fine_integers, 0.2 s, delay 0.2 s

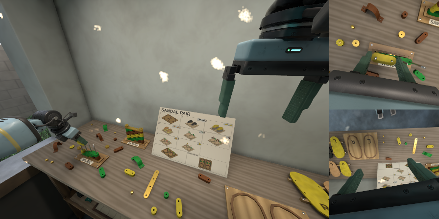R 412 -129 452, 0 0 -100, 0 100 0, 110. L 594 564 120, 38 -8 -92, -19 -98 1, 58. Base. Camera 193 15 549, 89 15 -43, 16 -99 0
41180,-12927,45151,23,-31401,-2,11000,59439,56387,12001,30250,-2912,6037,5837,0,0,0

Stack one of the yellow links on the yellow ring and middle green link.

41198,-12909,45133,23,-31398,1,11000,59416,56418,7666,30244,-2925,6159,4863,-8,5,-1
